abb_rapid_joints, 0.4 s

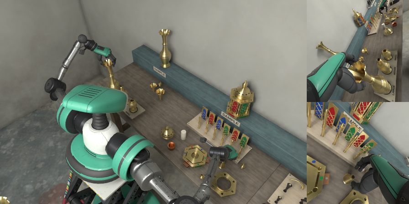R joints 83 107 -82 121 71 -46 31, 436 -460 68, 0 0 -100, 99 -14 0, 38, tips 15 20 124, 24 73 125, 6 74 125, -10 40 66, -21 39 60. L joints 52 79 -6 93 114 -93 -40, 458 399 281, 7 -9 -99, -55 82 -12, 45, tips 15 -14 124, 24 -78 125, 6 -70 126, -10 -43 56, -22 -41 51. Torso joints 189. Base. Camera -245 -652 1208, 49 48 -73, 65 -76 -7
T_ROB_R: MoveAbsJ [82.9,107.3,-81.8,120.8,71.3,-46.0,31.1], vmax, fine, tool0;
T_ROB_R: g_MoveTo 38.4;
T_ROB_R: Set_thumb [15.1,20.4,123.9];
T_ROB_R: Set_index [23.6,73.5,125.2];
T_ROB_R: Set_middle [6.0,74.2,124.9];
T_ROB_R: Set_ring [-10.2,40.2,65.9];
T_ROB_R: Set_little [-21.1,39.4,59.8];
T_ROB_L: MoveAbsJ [52.0,78.6,-6.0,93.2,113.7,-93.4,-39.6], vmax, fine, tool0;
T_ROB_L: g_MoveTo 45.3;
T_ROB_L: Set_thumb [14.5,-13.8,123.9];
T_ROB_L: Set_index [23.8,-77.8,124.9];
T_ROB_L: Set_middle [6.2,-70.3,125.5];
T_ROB_L: Set_ring [-10.5,-42.6,55.8];
T_ROB_L: Set_little [-21.9,-41.4,51.1];
Set_torso [189.4];
Set_base [0.0,0.0,0.0];

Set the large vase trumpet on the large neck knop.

T_ROB_R: MoveAbsJ [83.0,107.4,-81.7,120.9,71.5,-46.1,31.0], vmax, fine, tool0;
T_ROB_R: g_MoveTo 39.2;
T_ROB_R: Set_thumb [15.1,20.0,124.2];
T_ROB_R: Set_index [24.0,73.2,125.3];
T_ROB_R: Set_middle [6.0,73.5,124.9];
T_ROB_R: Set_ring [-10.3,40.2,65.8];
T_ROB_R: Set_little [-21.3,39.4,59.8];
T_ROB_L: MoveAbsJ [46.8,81.7,-4.4,94.7,115.9,-89.9,-41.3], vmax, fine, tool0;
T_ROB_L: g_MoveTo 30.3;
T_ROB_L: Set_thumb [15.1,-25.1,123.1];
T_ROB_L: Set_index [22.7,-72.0,125.2];
T_ROB_L: Set_middle [6.7,-61.3,122.6];
T_ROB_L: Set_ring [-10.7,-42.9,55.5];
T_ROB_L: Set_little [-21.4,-41.1,51.5];
Set_base [0.1,0.1,0.0];
